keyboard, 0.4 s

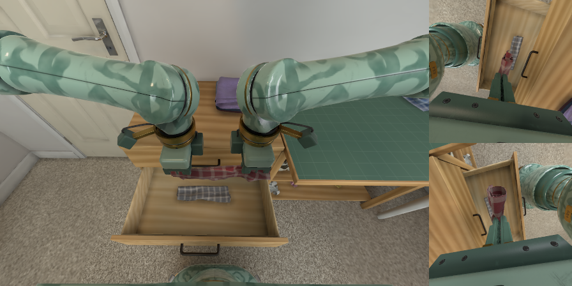R 77 339 195, 0 100 0, -1 0 -100, 4. L -67 341 192, 0 100 0, 1 0 100, 3. Base. Head 0 52. Camera 1281, 0 78 62, 100 0 0

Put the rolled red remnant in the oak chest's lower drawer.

R> z3 L> x3 B 0 47 0.0
